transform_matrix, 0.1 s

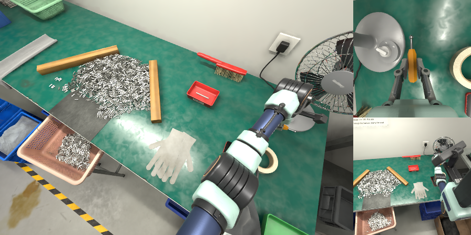R 670 -222 65, 21 -41 -89, -98 -6 -20, 21. Base. Camera 253 32 590, 38 23 -90, 51 -86 0
matrix: -0.024 -0.978 0.208 0.670 -0.911 -0.064 -0.408 -0.222 0.412 -0.199 -0.889 0.065; gripper: 0.021
base: 0.000 0.000 0.000

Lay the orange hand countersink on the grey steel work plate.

matrix: -0.024 -0.979 0.202 0.667 -0.910 -0.062 -0.410 -0.216 0.414 -0.193 -0.890 0.092; gripper: 0.000
